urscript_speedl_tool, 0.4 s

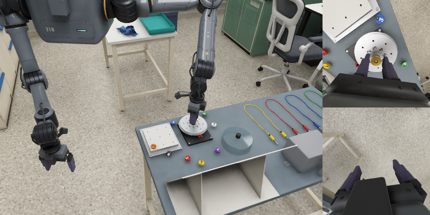R -411 860 597, 0 100 0, -100 0 6, 94. L 169 822 854, 1 100 0, 38 0 92, 37. Base. Camera 1717, 1 66 75, 100 -1 0

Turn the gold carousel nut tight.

speedl(in_tool([0.000, 0.000, 0.000, 0.00, 0.00, 0.00]), a=5) # right
rq_move(0) # right
speedl(in_tool([-0.001, 0.000, 0.000, 0.02, 0.01, -0.01]), a=5) # left
rq_move(255) # left
set_base([0.000, 0.000, 0.000])
